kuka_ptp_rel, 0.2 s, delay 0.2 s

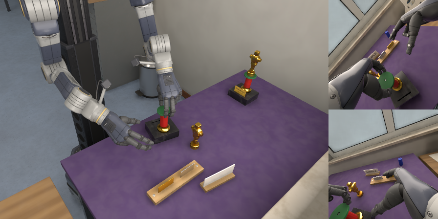R joints 20 -12 -6 108 44 -49 14, 470 -147 140, 35 74 -57, 91 -42 0, 96, tips 15 -12 123, 23 105 124, 6 107 125, -10 40 66, -21 39 60. L joints 9 18 -45 105 6 -82 13, 440 -1 142, -1 1 -100, -89 46 2, 50, tips 16 -13 125, 24 -78 126, 6 -79 125, -10 -43 56, -22 -42 51. Torso joints 665. Base. Camera 910 -579 774, -48 59 -65, 75 66 5

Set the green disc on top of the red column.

L: PTP_REL {A1 0.24, A2 -0.57, A3 -0.03, A4 -0.40, A5 -0.24, A6 0.83, A7 -0.36}
L: GRIP(35.3)
